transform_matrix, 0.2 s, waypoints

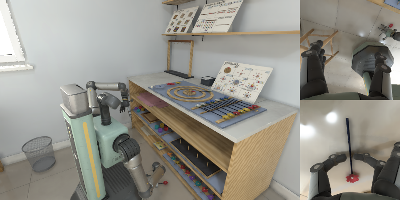R 403 -114 6, 2 5 -100, 58 81 5, 15, tips 0 -17 129, 23 103 129, 0 15 131, -23 102 129. L 410 330 585, 0 0 -100, 0 -100 0, 126, tips 0 76 145, 23 -74 147, 0 -74 147, -23 -74 147. Base. Camera -323 -897 1308, 60 70 -38, 76 -65 -2
right matrix: -0.814 0.581 0.023 0.403 0.581 0.812 0.051 -0.114 0.011 0.055 -0.998 0.006; gripper: 0.015; thumb: 0.000 -0.017 0.129; index: 0.023 0.103 0.129; middle: 0.000 0.015 0.131; ring: -0.023 0.102 0.129
left matrix: 1.000 0.001 -0.002 0.410 0.001 -1.000 0.000 0.330 -0.002 0.000 -1.000 0.585; gripper: 0.126; thumb: 0.000 0.076 0.145; index: 0.023 -0.074 0.147; middle: 0.000 -0.074 0.147; ring: -0.023 -0.074 0.147
base: 0.000 0.000 0.000

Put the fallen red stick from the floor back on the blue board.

right matrix: -0.805 0.593 0.028 0.403 0.593 0.803 0.053 -0.114 0.009 0.059 -0.998 0.004; thumb: 0.000 -0.018 0.129; index: 0.023 0.102 0.130; ring: -0.023 0.102 0.130
left matrix: 1.000 0.001 -0.001 0.409 0.001 -1.000 0.000 0.330 -0.001 0.000 -1.000 0.585
base: 0.000 -0.001 -0.001
